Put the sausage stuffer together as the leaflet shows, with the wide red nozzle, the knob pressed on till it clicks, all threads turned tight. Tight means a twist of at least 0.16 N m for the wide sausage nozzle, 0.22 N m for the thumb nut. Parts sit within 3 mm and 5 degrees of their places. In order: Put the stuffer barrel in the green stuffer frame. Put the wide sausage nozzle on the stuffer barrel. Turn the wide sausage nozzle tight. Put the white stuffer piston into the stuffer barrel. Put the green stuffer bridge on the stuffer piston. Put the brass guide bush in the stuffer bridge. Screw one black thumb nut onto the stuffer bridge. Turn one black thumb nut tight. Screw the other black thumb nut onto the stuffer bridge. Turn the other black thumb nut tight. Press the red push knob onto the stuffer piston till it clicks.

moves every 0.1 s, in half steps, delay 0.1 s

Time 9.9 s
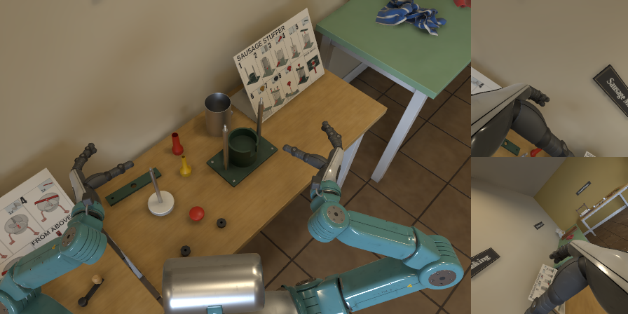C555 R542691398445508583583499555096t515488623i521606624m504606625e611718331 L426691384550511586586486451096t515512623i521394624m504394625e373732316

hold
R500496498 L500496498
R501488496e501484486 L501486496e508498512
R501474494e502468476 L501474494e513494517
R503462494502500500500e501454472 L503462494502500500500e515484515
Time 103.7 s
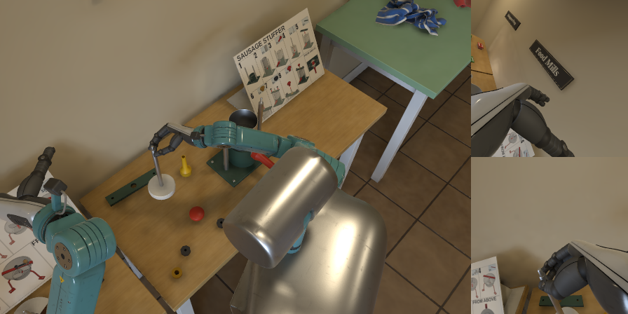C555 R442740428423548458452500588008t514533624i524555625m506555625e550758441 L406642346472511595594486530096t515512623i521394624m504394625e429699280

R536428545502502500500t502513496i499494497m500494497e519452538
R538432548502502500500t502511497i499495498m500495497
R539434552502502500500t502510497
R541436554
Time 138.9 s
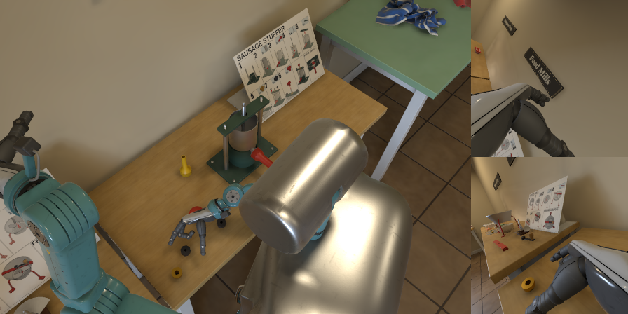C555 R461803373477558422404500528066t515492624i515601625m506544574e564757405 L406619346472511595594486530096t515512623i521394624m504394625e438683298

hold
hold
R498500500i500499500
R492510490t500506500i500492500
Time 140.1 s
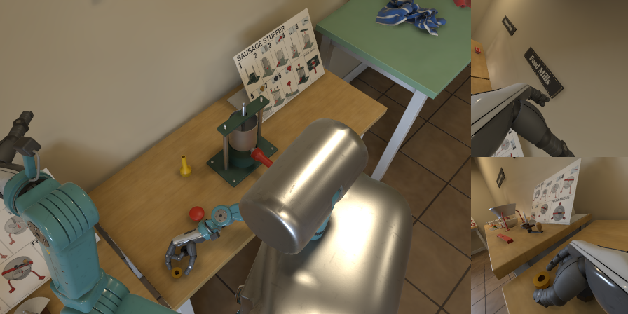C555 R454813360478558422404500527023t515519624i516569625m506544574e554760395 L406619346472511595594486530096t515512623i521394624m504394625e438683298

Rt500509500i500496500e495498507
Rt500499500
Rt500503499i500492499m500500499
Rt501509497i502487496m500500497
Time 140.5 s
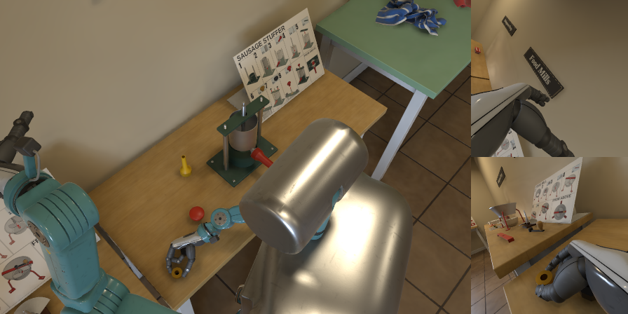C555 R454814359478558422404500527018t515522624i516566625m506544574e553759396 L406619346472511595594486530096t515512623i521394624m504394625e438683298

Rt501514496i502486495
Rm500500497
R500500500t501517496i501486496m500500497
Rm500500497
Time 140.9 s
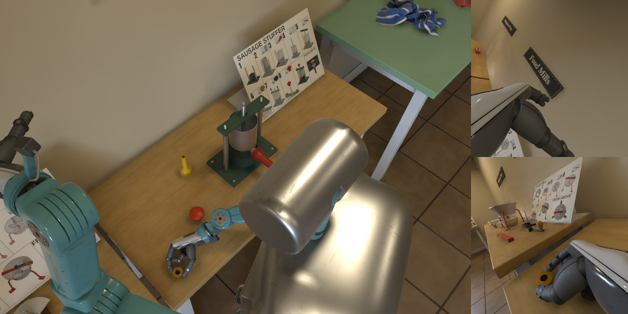C555 R454814359478558422404500527016t515523624i516564625m506544570e553759396 L406619346472511595594486530096t515512623i521394624m504394625e438683298

Rt502516497m500500497
Rm500500497
hold
Rm500500497
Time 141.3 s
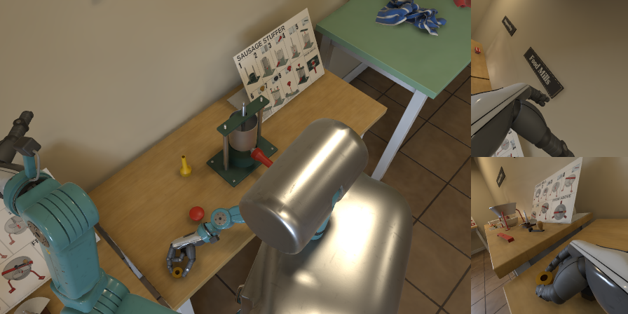C555 R454814359478558422404500527016t515524624i515564625m506544566e553759396 L406619346472511595594486530096t515512623i521394624m504394625e438683298

hold
hold
R500482500m500501498
R500462500
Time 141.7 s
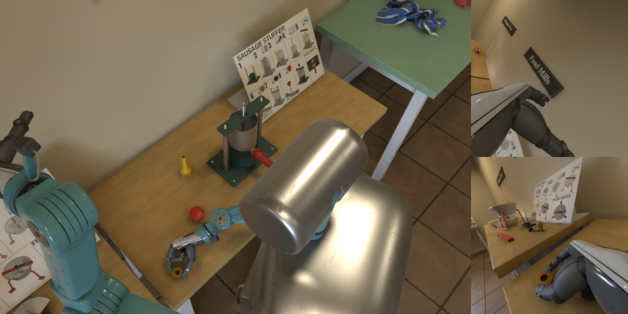C555 R454813359478558422404500527016t515524624i515565625m506544563e554759397 L406619346472511595594486530096t515512623i521394624m504394625e438683298

R503442505500502498500
R508434514500504498500
R516426534500510498500
R525424553501516496500
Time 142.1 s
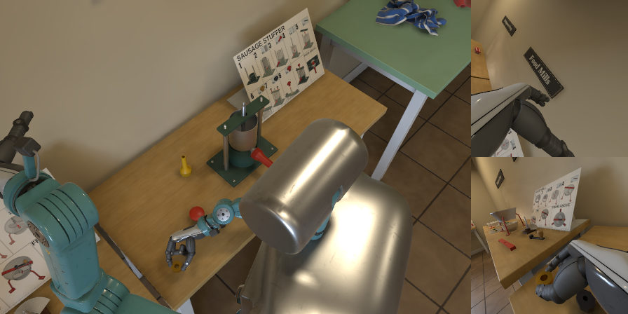C555 R455799362476559423405501531016t515524624i515565625m506545562e561759398 L406619346472511595594486530096t515512623i521394624m504394625e438683298

R531428571501520492500
R534434578501522492500t500515497e553492502
R536438582501520492500e546490506
R535440586502520490500e539488518
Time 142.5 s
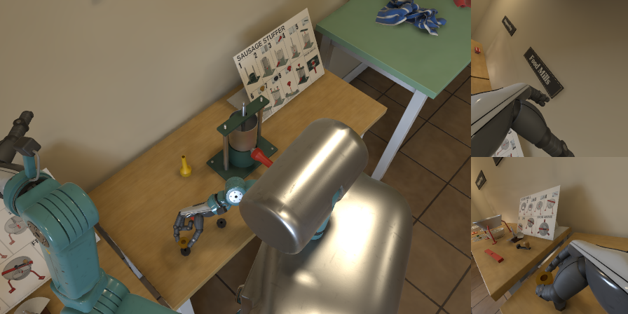C555 R462785378468562428411506545016t514524624i515565625m506545562e572757399 L406619346472511595595486530096t515512623i521394624m504394625e438683298

R534444590502520490500
R532446589502520490500
R532448589502520490500
R532448589502520490500
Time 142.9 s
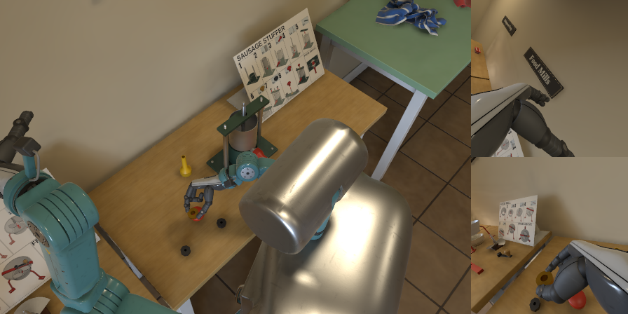C555 R469774397462565434419511557016t514524624i515565625m506545562e578754405 L406619346472511595594486530096t515512623i521394624m504394625e438683298

R532448589501520492500
R532446589501520496500
R532442587500520500500
R537440584502518502500
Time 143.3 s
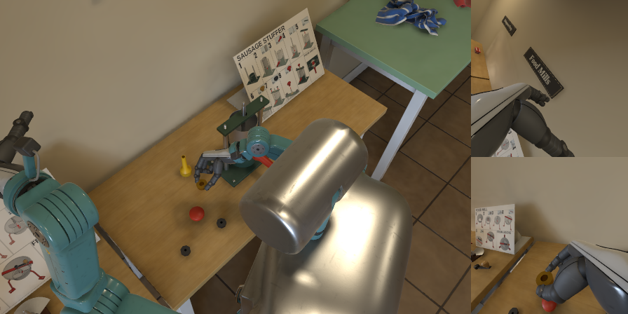C555 R476763416455567441429513569016t514524624i515565625m506545562e583749413 L406619346472511595594486530096t515512623i521394624m504394625e438683298

R540440581501518504500
R542440579501518506500
R544440579501516506500e526480511
R544440579503516507500e525480509
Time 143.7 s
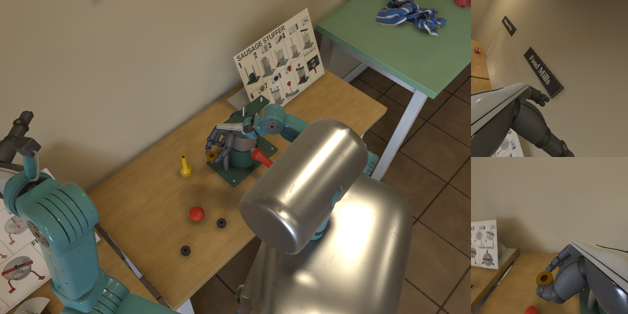C555 R484750433446565448437510577016t514524624i515565625m506545562e590744416 L406619346472511595594486530096t515512623i521394624m504394625e438683298

R546442580503516507500e523480508
R548442578500516508500
R548444578500516508500
R548446580502516509500
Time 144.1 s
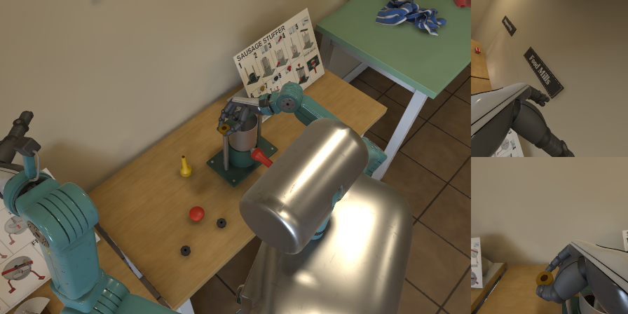C555 R494738450436563455446506584016t514524624i515565625m506545562e594740418 L406619346472511595594486530096t515512623i521394624m504394625e438683298

R550450581502516509500
R551456577502516509500
R544466567501516506500t503515496
R536478556501514504500
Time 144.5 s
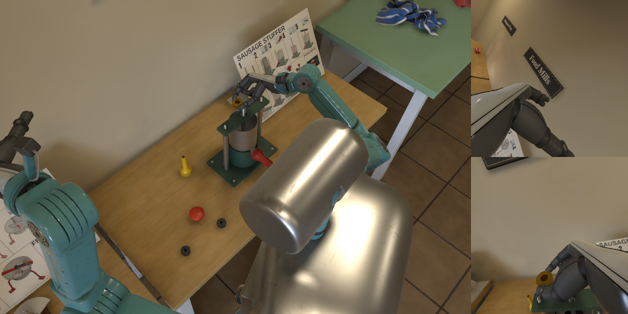C555 R504728466428559464456502590016t514524624i515565625m506545562e596737420 L406619346472511595594486530096t515512623i521394624m504394625e438683298

R525502539502512502500
R516522525502508502500
R508536512
R501534504
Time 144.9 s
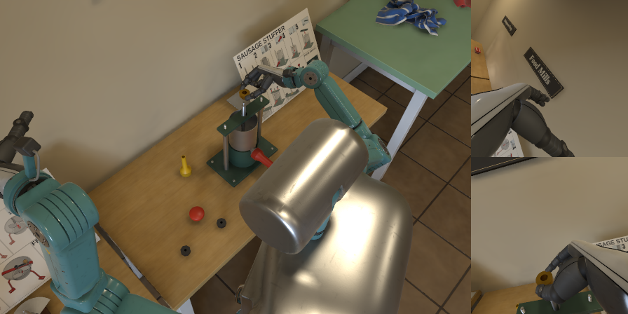C555 R508731472425558468461501592016t515524624i515565625m506545562e596739417 L406619346472511595594486530096t515512623i521394624m504394625e438683298

R500522500500502500500
hold
R500502498
hold
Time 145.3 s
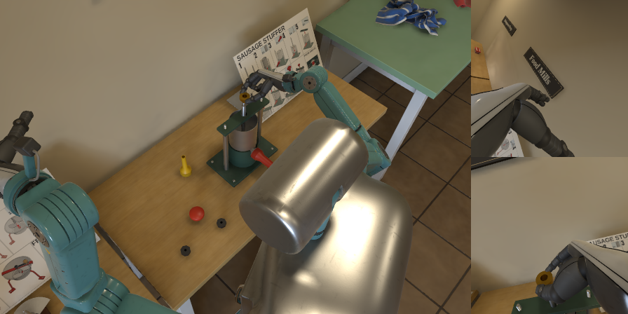C555 R508734472425558469462500592016t515524624i515565625m506545562e596740416 L406619346472511595594486530096t515512623i521394624m504394625e438683298

Rt500515497
hold
hold
R500500502
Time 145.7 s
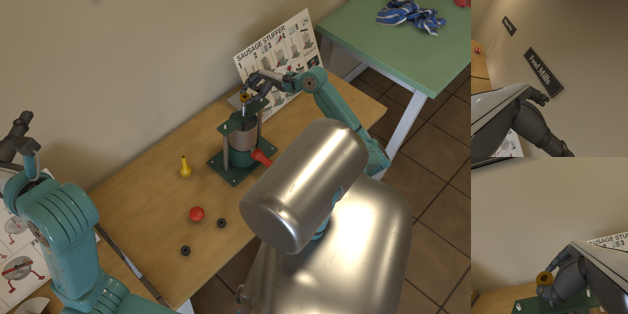C555 R508734472425558469462501592016t514524624i515565625m506545562e596740416 L406619346472511595594486530096t515512623i521394624m504394625e438683298

R497502504
R497504504502500502500
R500508502
R500510500
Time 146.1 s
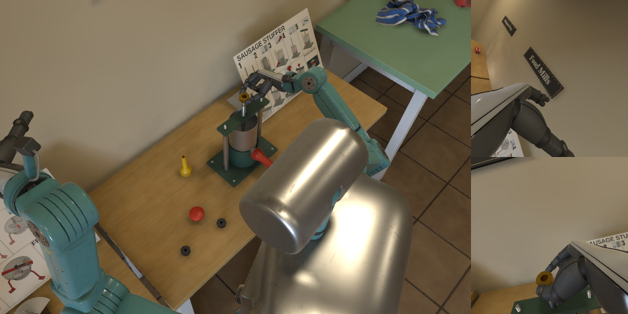C555 R507735473424558469462500592016t514524624i515565625m506545562e596741415 L406619346472511595594486530096t515512623i521394624m504394625e438683298

R500510500
R500510500
R500510500
R500512500
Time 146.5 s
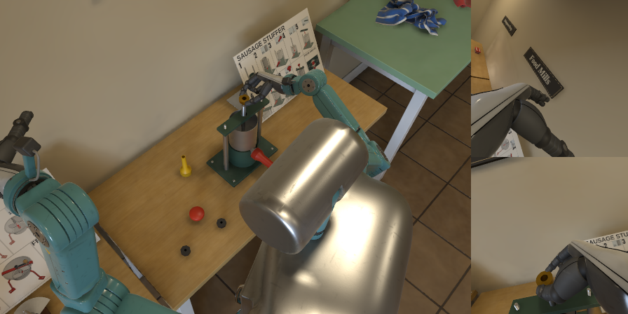C555 R507737473424558469462499593016t514524624i515565625m506545562e596741414 L406619346472511595594486530096t515512623i521394624m504394625e438683298

R500512500
R500512500
R500510500
R500510500
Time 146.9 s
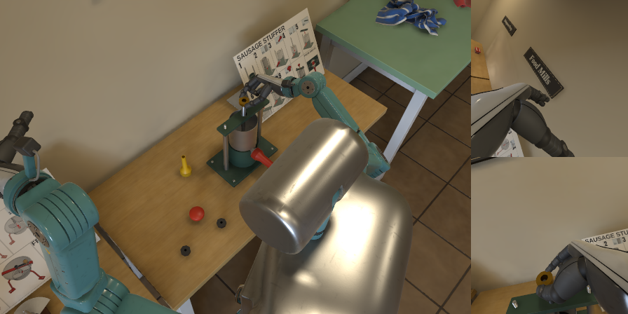C555 R507740473424558469462499593016t514524624i515565625m506545562e595742413 L406619346472511595594486530096t515512623i521394624m504394625e438683298

R500512500
R500500500
hold
hold
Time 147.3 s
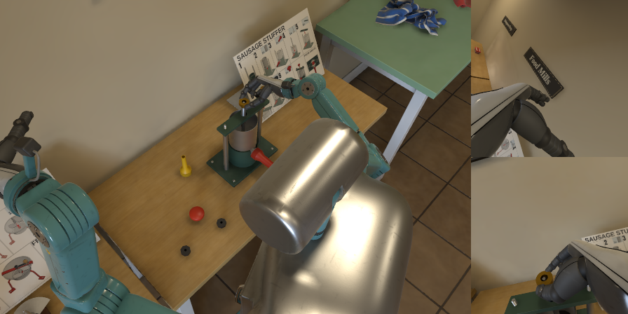C555 R507740473424558469462500592016t515524624i515565625m506545562e595742413 L406619346472511595594486530096t515512623i521394624m504394625e438683298

hold
hold
hold
hold
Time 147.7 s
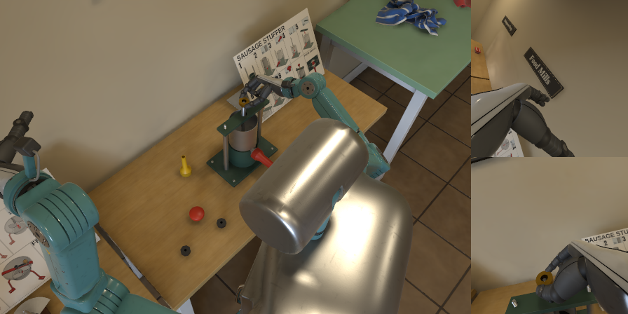C555 R507740473424558469462500592016t514524624i515565625m506545562e595742413 L406619346472511595594486530096t515512623i521394624m504394625e438683298

R500502500
R500504500
R502508500
R502508500498500500500
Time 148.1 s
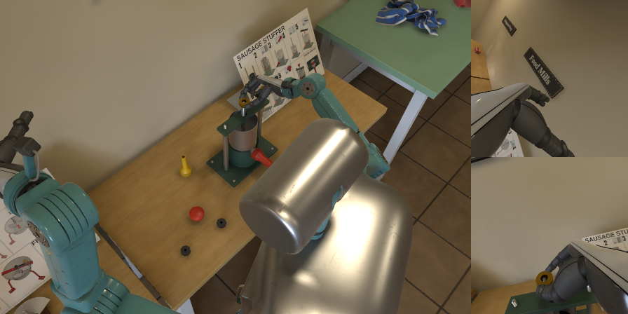C555 R507741473424558469462499592016t515524624i515565625m506545562e595742413 L406619346472511595594486530096t515512623i521394624m504394625e438683298

R500510500
R500510502
R500510502
R500510500
